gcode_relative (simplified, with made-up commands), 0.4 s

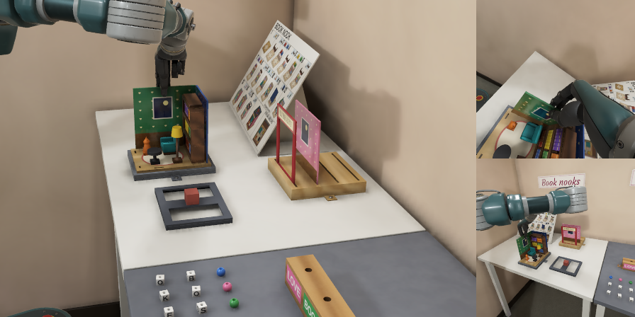R 432 -112 974, -3 3 -100, 34 94 2, 0, tips 15 41 124, 23 53 126, 4 54 125, -10 43 56, -22 42 51. Base. Camera -204 -1527 1462, 47 78 -40, 86 -51 1

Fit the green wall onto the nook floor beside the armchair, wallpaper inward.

G91 G1 X-0.2 Y-0.7 Z-3.1
M100 (middle) 0.4 1.0 0.8
